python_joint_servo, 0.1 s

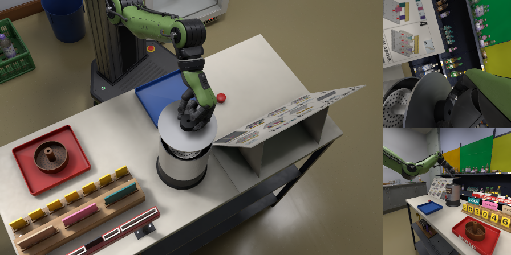R joints 41 27 80 -78 -23, 651 -458 1155, 0 -57 -82, 100 1 -1, 19, tips 15 23 124, 15 72 126, 7 44 63, -10 42 56. Torso joints 863. Base. Camera 918 -890 2058, -24 41 -88, 76 64 9
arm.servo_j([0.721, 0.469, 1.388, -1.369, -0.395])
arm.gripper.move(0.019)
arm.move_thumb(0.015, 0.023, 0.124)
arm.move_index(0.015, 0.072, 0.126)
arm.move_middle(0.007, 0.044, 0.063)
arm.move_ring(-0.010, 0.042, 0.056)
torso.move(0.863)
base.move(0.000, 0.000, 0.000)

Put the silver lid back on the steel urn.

arm.servo_j([0.703, 0.461, 1.373, -1.332, -0.390])
arm.gripper.move(0.005)
arm.move_thumb(0.016, 0.041, 0.120)
arm.move_index(0.017, 0.054, 0.122)
